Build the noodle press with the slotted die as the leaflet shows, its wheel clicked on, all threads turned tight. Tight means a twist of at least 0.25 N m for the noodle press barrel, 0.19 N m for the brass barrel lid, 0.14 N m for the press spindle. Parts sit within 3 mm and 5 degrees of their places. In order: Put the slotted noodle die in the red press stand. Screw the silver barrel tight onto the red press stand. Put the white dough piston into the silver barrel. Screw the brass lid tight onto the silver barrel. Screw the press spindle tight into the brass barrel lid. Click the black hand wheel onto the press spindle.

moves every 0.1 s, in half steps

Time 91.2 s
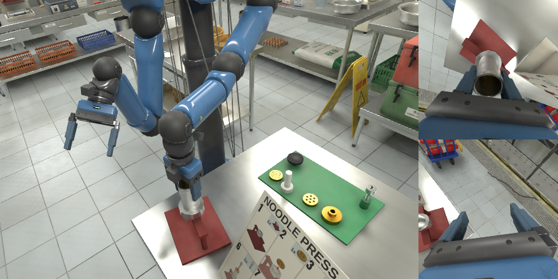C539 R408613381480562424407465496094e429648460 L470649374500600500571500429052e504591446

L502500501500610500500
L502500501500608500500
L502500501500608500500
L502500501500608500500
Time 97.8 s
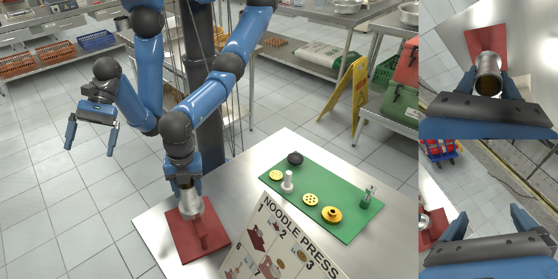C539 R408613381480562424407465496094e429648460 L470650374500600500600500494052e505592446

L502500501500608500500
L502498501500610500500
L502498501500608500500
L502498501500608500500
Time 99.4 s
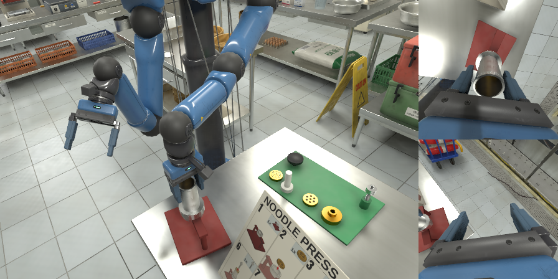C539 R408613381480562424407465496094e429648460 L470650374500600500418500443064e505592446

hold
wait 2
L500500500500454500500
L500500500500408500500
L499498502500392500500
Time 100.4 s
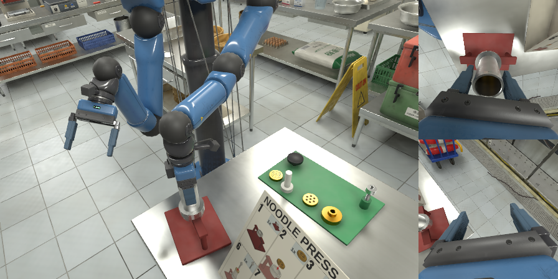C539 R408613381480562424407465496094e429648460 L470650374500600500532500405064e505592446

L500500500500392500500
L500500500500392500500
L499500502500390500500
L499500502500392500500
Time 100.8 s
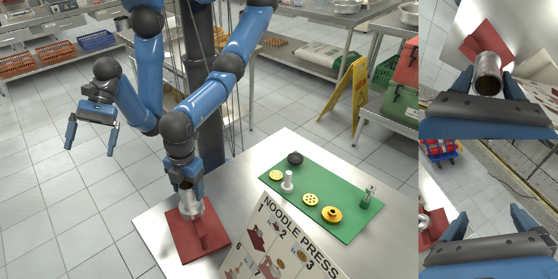C539 R408613381480562424407465496094e429648460 L470650374500600500592500460064e505592446

L500500500500392500500
L500498500499392502500
L500498500499392502500
L502500501500390500500
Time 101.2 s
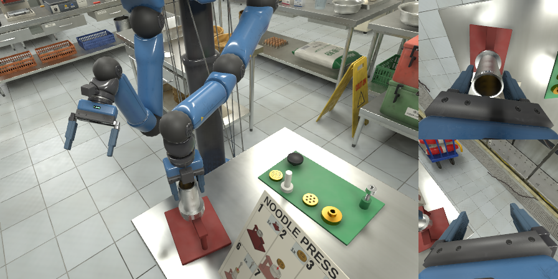C539 R408613381480562424407465496094e429648460 L470650374500600500591500541064e505593446

L500500500500390500500
L499500502500392500500
L499498502500392500500
L500500500500392500500
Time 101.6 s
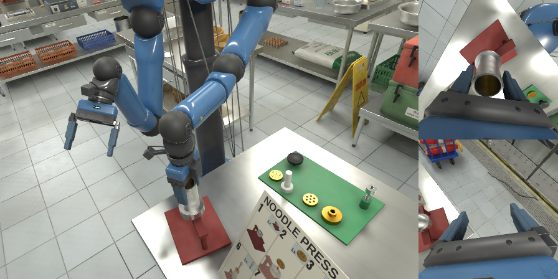C539 R408613381480562424407465496094e429648460 L470650374500600500530500595064e505593446

L500500500500392500500
L500498500500392500500
L500498500500392500500
L500500500499390502500
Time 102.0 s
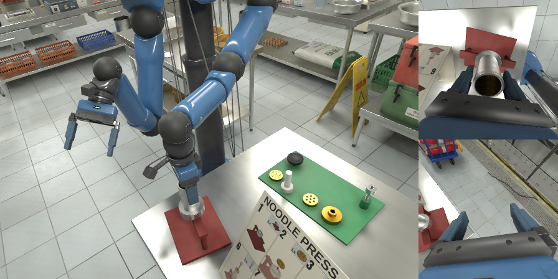C539 R408613381480562424407465496094e429648460 L470650374500600500449500586064e504591446

L500500500500398500500
L502500501500438500500
hold
L499500502500498500500
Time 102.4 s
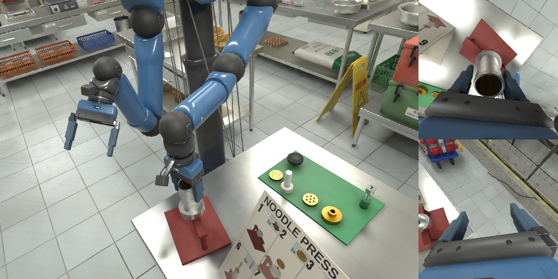C539 R408613381480562424407465496094e429648460 L470650374500600500421500561064e505592446

L500498500500500500477
hold
hold
hold
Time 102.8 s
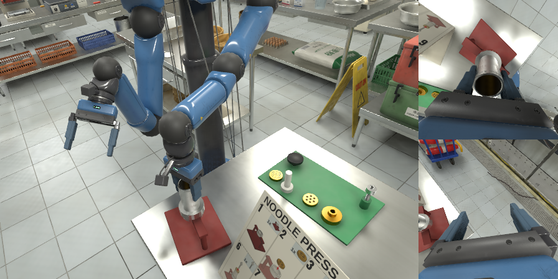C539 R408613381480562424407465496094e429648460 L470650374500600500421500561051e504592446

hold
hold
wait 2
L502500501500544500500
L502500501500588500500
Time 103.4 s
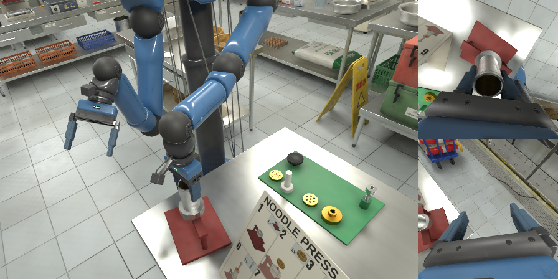C539 R408613381480562424407465496094e429648460 L470650374500600500437500578051e505592446

L502500501498602499500
L502500501498602499500
L500500500498602499500
L500500500498604499500
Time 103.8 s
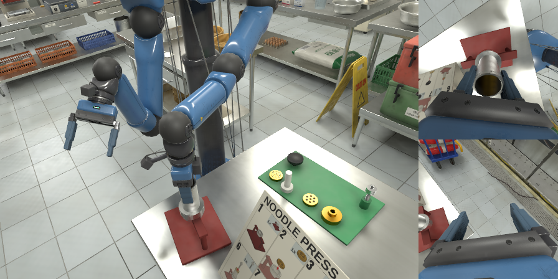C539 R408613381480562424407465496094e429648460 L470650374500600500511500599051e505592446

L500500500498604499500
L502500501498602499500
L502500501500602500500
L502500501500604500500
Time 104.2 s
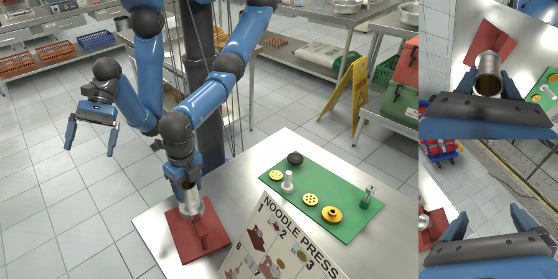C539 R408613381480562424407465496094e429648460 L470650374500600500579500561051e505592446

L501500503500604500500
L501500503500602500500
L501500503500602500500
L501500503500600500500
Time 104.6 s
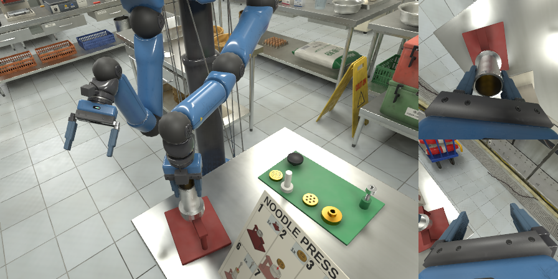C539 R408613381480562424407465496094e429648460 L470650374500600500599500487051e504592446

L501500503500586500500
L501500503500570500500
L501498503500550500500
L501498503500532500500
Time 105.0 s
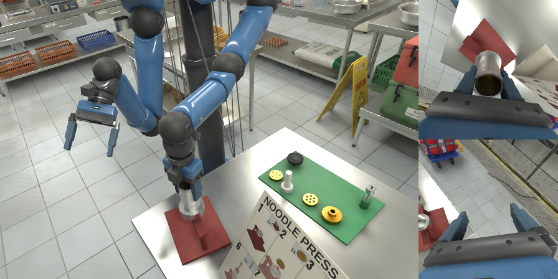C539 R408613381480562424407465496094e429648460 L470650374500600500583500444051e504592446

L502498501500516500500
L502498501500508500500
hold
hold
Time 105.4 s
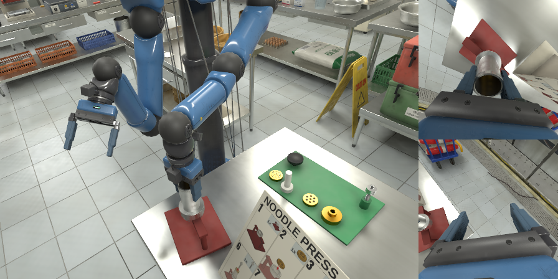C539 R408613381480562424407465496094e429648460 L470650374500600500581500441051e505592446

L502498501500504500517
hold
hold
hold
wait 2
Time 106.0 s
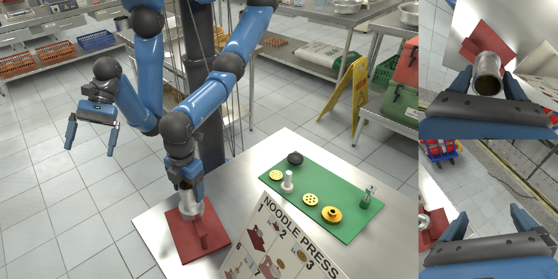C539 R408613381480562424407465496094e429648460 L471650374500600500580500440068e505592446

hold
hold
L499480502
L501458503
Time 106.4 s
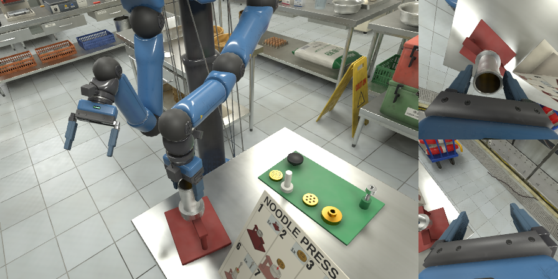C539 R408613381480562424407465496094e429648460 L470647374500600500580500440068e505592446

L507438505499496502500
L513428505497490503500
L523446508492480506500
L532470511487474508500
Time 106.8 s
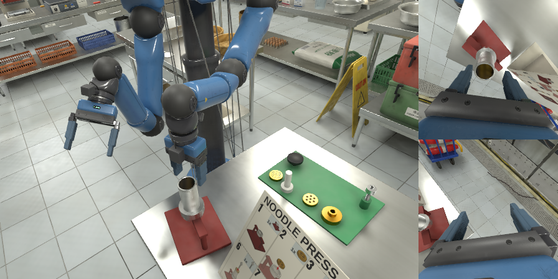C539 R408613381480562424407465496094e429648460 L474634375497600495586500449068e507597447

L537484515483470511500
L539486516480464514500
L548492519478446520500
L559498520480426527496
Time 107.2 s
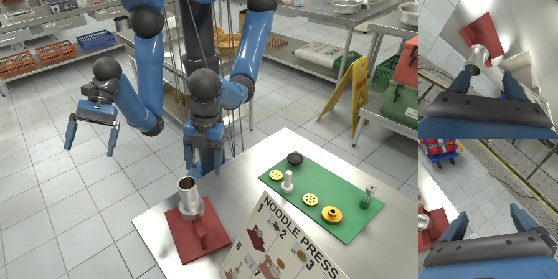C539 R408613381480562424407465496094e429648460 L484632379489596476598507482068e514616454

L562506523486418529500
L564510524494418530490
L563516526500418532500
L563518526502418532487
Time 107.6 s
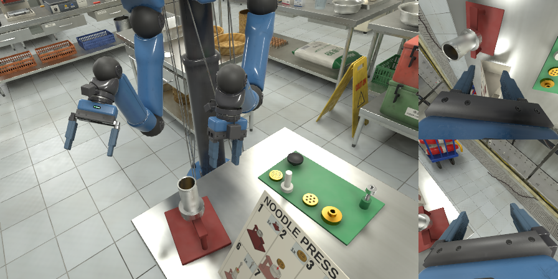C539 R408613381480562424407465496094e429648460 L498634385486592463586530542052e523630464

L561520525505418534500
L560522527507418534494
L562526528510418533500
L560526527507418534500
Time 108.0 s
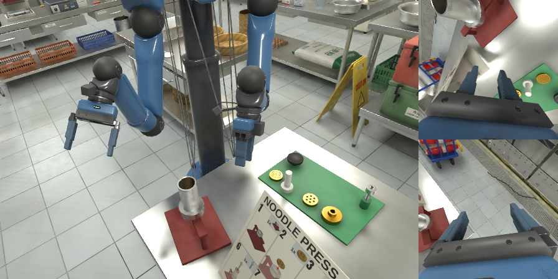C539 R408613381480562424407465496094e429648460 L512640390486590459534543584045e531639472

L559526525501420539500
L557528524496422541500
L557528524493424544500
L557528524494424547500
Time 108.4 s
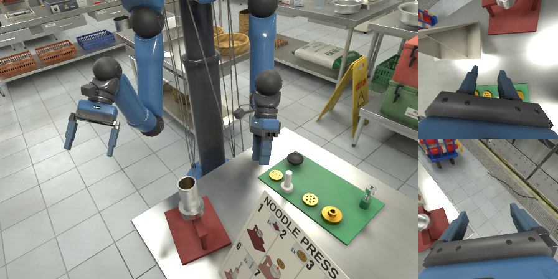C539 R408613381480562424407465496094e429648460 L525646396485584448467545583045e538647485

L556530521494426549500
L556532521493428551500
L556534521494430553500
L558538522494434553500
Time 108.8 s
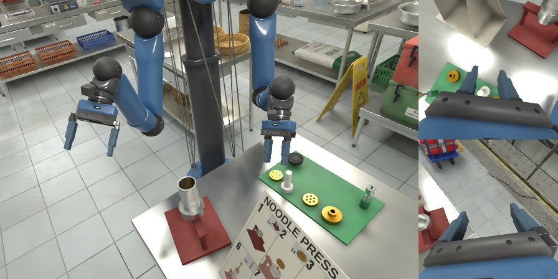C539 R408613381480562424407465496094e429648460 L538653401485575436415523548045e543654502

L559544525494444547500
L555548525495458539500
L542546519496474524500
L528540512499488510500
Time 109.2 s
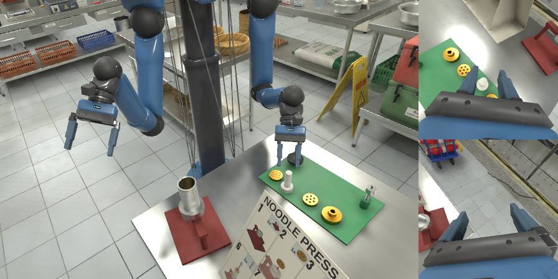C539 R408613382480562424407465496094e429648460 L548664405485570430402501521045e543656517

L513528506501496503500
L504518501
L502508501500500500500
hold
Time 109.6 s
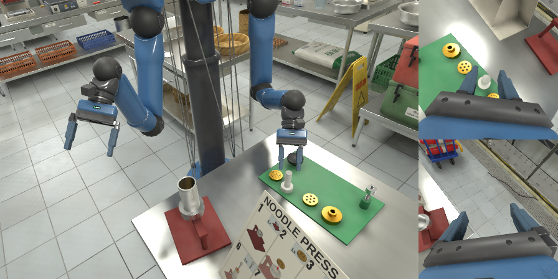C539 R408613381480562424407465496094e429648460 L550667406485570430402500521045e543656519

hold
hold
L500512500
L501524498
L501520498
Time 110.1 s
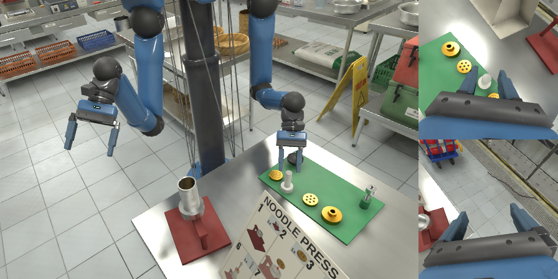C539 R408613381480562424407465496094e429648460 L550670406485570430402500521045e543656520

L500512500
L499506502
hold
hold
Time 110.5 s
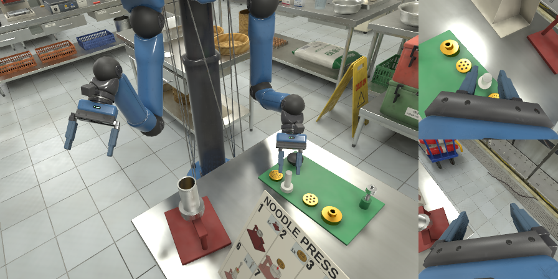C539 R408613381480562424407465496094e429648460 L550671406485570430402500521045e543656521

L500500500500500500467
hold
hold
hold
hold
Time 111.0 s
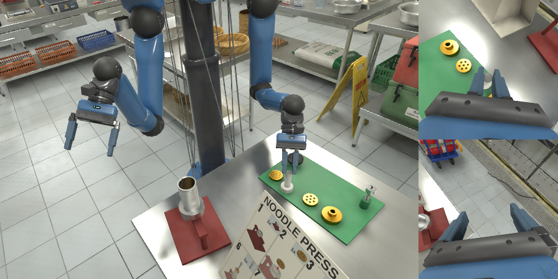C539 R408613381480562424407465496094e429648460 L550671406485570430402500521021e543656521

hold
hold
hold
L492472497
L480442491500502500500
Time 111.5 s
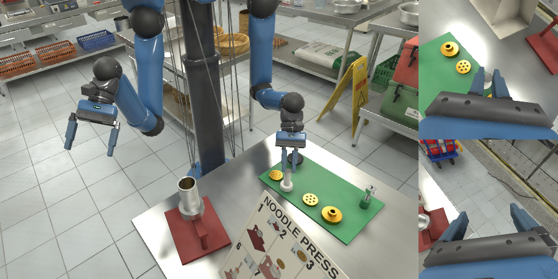C539 R408613381480562424407465496094e429648460 L548667405485570430402500521021e543656520

L460428482500506500500
L439424475500510500500
L430424470498514499500
L426428470499518502500
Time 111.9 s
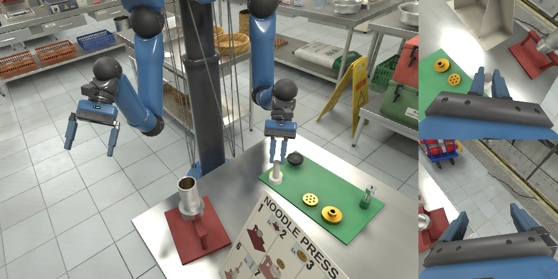C539 R408613381480562424407465496094e429648460 L535651399480570431404501529021e543655508

L422430469499522502500
L422432469500522500500
L420436468500520500500
L419438466500520500500
